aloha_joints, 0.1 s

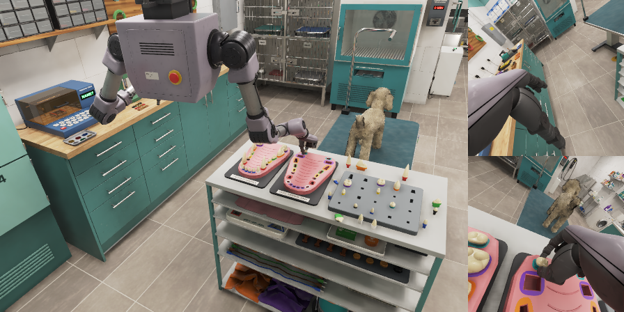R joints 9 9 62 -12 -37 36, 519 -393 49, 4 1 -100, 89 -45 3, 6, tips 15 32 124, 22 60 125, 5 45 63, -12 43 55, -28 40 51. L joints -6 35 124 25 -76 19, 445 380 298, 0 0 -100, -100 0 0, 96, tips 15 12 123, 26 -105 124, 5 -106 125, -16 -106 122, -40 -102 103. Torso joints 702. Base. Camera -958 -610 922, 79 33 -52, 36 -93 -5
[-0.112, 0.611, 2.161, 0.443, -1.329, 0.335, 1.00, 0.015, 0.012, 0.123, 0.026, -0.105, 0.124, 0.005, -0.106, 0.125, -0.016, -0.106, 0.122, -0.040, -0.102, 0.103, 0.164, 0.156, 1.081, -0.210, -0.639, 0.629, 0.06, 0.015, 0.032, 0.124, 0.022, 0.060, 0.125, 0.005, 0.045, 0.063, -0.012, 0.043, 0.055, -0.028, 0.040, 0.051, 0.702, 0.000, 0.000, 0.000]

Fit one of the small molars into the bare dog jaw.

[-0.113, 0.612, 2.162, 0.444, -1.328, 0.336, 1.00, 0.015, 0.012, 0.123, 0.026, -0.105, 0.124, 0.005, -0.106, 0.125, -0.016, -0.106, 0.122, -0.040, -0.102, 0.103, 0.166, 0.155, 1.075, -0.211, -0.637, 0.630, 0.00, 0.016, 0.033, 0.123, 0.022, 0.059, 0.125, 0.005, 0.045, 0.063, -0.012, 0.042, 0.056, -0.027, 0.039, 0.052, 0.702, 0.000, 0.000, 0.000]
